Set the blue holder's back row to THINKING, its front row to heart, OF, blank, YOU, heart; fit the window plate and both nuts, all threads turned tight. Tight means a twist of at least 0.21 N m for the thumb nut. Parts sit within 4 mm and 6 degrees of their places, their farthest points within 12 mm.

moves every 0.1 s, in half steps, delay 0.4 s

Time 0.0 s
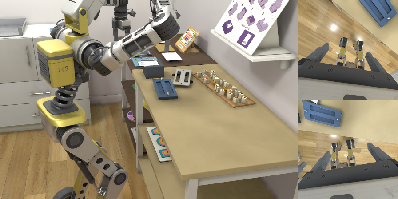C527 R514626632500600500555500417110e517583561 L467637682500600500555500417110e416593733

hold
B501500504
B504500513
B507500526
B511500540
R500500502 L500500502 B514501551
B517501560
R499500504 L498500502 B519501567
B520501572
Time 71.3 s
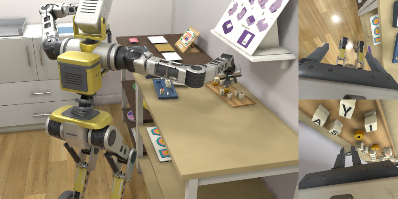C527 R615688676535576555406530519019e552645590 L433653719500600500593500464110e363609731

R462496498486468489500
R460498498486468489500
R460498498486466487500
R462496498488466487500
R462496498488468489500
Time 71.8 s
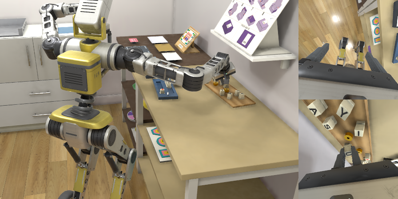C527 R605687676526579555410541485019e549647586 L433653719500600500593500464110e363609731

R462498496486468489500e496510497
R462498496486466489500e498510500
R462496498488466489500e498502498
R460496498488466489500
R462496498486466489500
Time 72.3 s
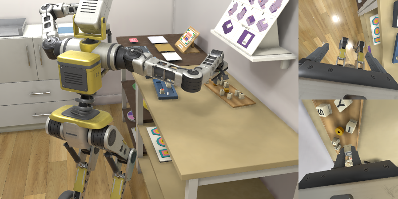C527 R594686675519583552425546453019e548647584 L433653719500600500593500464110e363609731

R462498498485468491500
R462498498485468491500
R462496496485466491500
R464496497483466493500
R464498497483468494500
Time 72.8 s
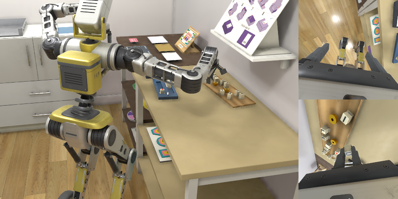C527 R583685674512588546449546427019e547648584 L433653719500600500593500464110e363609731

R462498498482466496500
R464498497482466496500
R464498497484468499500
R464498497484468499500
R466498497484466499500
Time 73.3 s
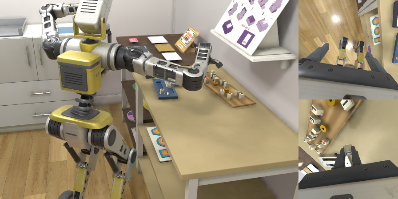C527 R573685673506593535478536409019e549645585 L433653719500600500593500464110e363609731

R466498497484466501500
R464498497484466501500
R464500497484466501500
R466500497483466503500
R468498498485466503500
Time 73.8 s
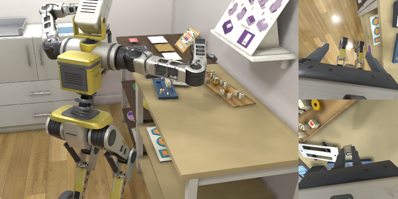C527 R563684673498598521510521403019e552643590 L433653719500600500593500464110e363609731

R466498497487466504500
R466500497487464504500
R466500497487464504500
R466500497487466504500
R466500497489466506500
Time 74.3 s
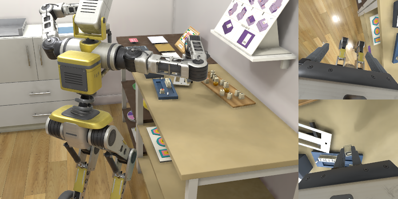C527 R554684672493600505540508409019e555640597 L433653719500600500593500464110e363609731

R468500498489464506500
R466502497491464504500
R466502497491464504500
R465502499493464505500
R465502499493464505500e503486527
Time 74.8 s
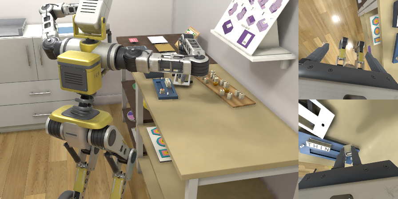C527 R545684671489599490568500427019e558637604 L433653719500600500593500464110e363609731

R466502497495464505500e503486525
R468502498495462503500e503488525
R466504497495462503500
R465502499497464504500
R465504499500464502500
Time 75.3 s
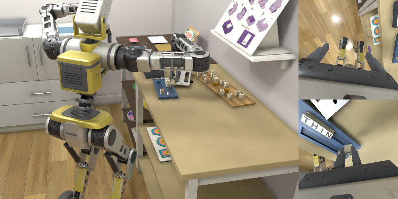C527 R535684670491597479589499455019e559635612 L433653719500600500593500464110e363609731

R467506500500464502500
R471508500500468502500
R474508499500472500500
R480508498500478500500
R488506500500486500500
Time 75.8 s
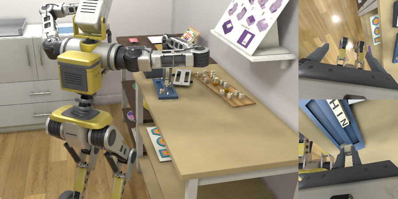C527 R526685670497597475599500489019e560632619 L433653719500600500593500464110e363609731

R492506500500492500500
R496504501500494500500
R498502500
hold
hold
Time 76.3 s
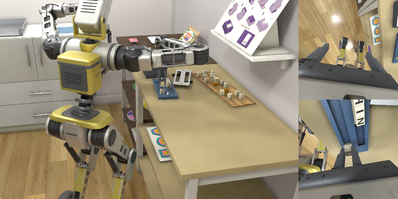C527 R520687670503597474599500510019e560632625 L433653719500600500593500464110e363609731

hold
R500516500
R500530500
R500532500
R500526498
R500522498
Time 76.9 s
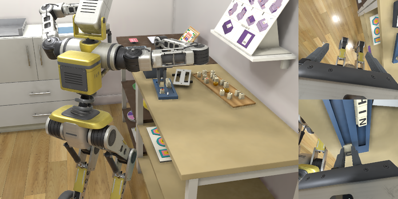C527 R520688670503597474599500512019e560632625 L433653719500600500593500464110e363609731

R500518498
R500512498
R500506498
hold
R500502500
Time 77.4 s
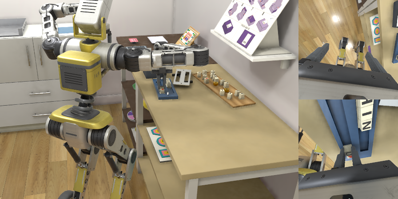C527 R520696669503597474599500512019e560634625 L433653719500600500593500464110e363609731

hold
hold
R500500500500500500511
hold
hold
hold
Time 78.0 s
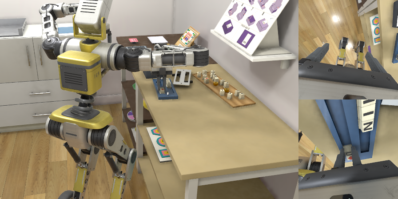C527 R520697669503597474599500512019e560635625 L433653719500600500593500464110e363609731

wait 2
R500488500
R500474500
R500458502504500501500e498482491
R500450502508500500500
R500448502510500500500
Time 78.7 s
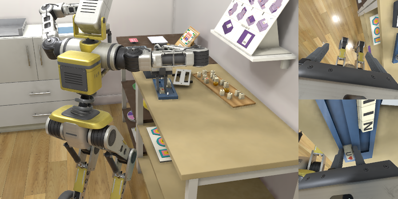C527 R520697669503597474599500512030e560635625 L433653719500600500593500464110e363609731

R500450502512500502500
R500462502512500502500
R500474502508500502500
R502488502504500501500
R502496502504500501500
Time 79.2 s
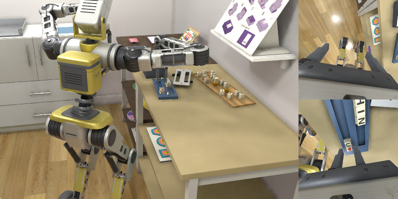C527 R520683670502598482599500512030e560631620 L433653719500600500593500464110e363609731

hold
hold
hold
B500500499
B500500496
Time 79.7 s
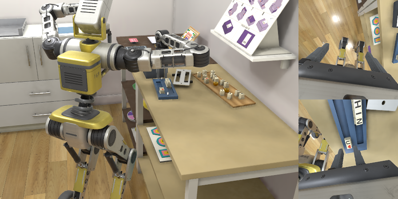C527 R520680670501599487599500512030e560631618 L433653719500600500593500464110e363609731

B500500491
B500500486
B500500482
B500500477
B500500472
B500500468
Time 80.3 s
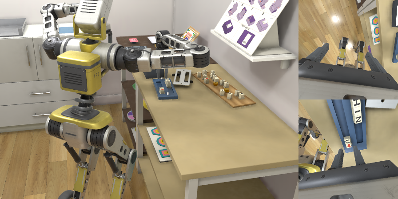C527 R521680668501599487599500510030e560631616 L435653718500600500592500462110e364609732

B500500464
B500500460
R500500498 L502500500 B500500456
B500500452
B500500447
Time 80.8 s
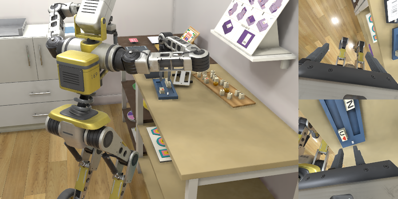C527 R524680657500599487600500498030e556631600 L445653717500600500587500451110e377609739

B500500444
B500500441
B500500437
B500500434
L500500498 B500500431
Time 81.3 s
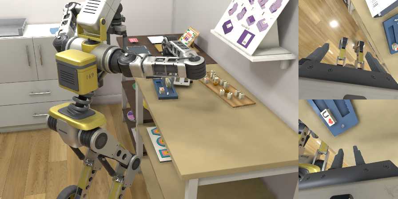C527 R527680639497599487598500480030e548631577 L461653713500600500577500436110e398609747

B500500429
B500500426
B500500424
B500500421
B500500420
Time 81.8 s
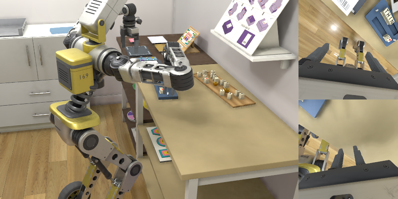C527 R526680617494599488591500458030e534631554 L478653704500600500560500420110e421609751

B500500418
B500500417
B500500415
B500500415
B500500414
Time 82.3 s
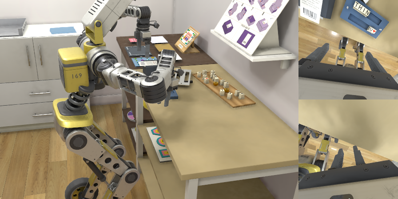C527 R515680586491599491572500431030e500631523 L498653684500600500531500405110e463609746

B500500414
B500500414
B500500414
R498500500 B500500414
B500500415
